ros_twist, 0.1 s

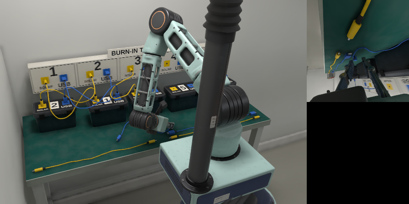R 408 -17 42, 51 -65 -56, 79 62 -1, 33. Camera -530 473 795, 78 -35 -52, -39 -92 4

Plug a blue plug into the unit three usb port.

twist: {linear: {x: 0.015, y: -0.038, z: -0.001}, angular: {x: 0.87, y: 0.72, z: 0.08}}
gripper: {position: 0.026}
